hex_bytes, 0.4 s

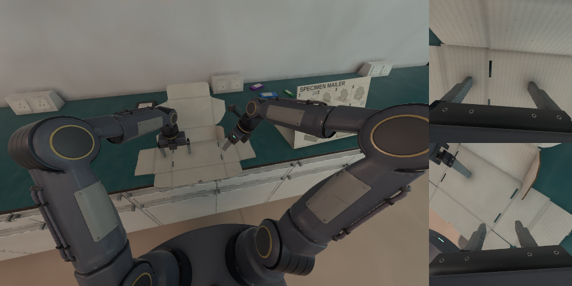R 66 485 422, -38 92 9, 63 18 76, 56. L -185 558 432, 0 100 0, 99 0 17, 110. Base. Camera 573, 0 75 66, 100 0 0

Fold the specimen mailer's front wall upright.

75F64D87E5EE7D450B7CE80080080080080080000C800800800
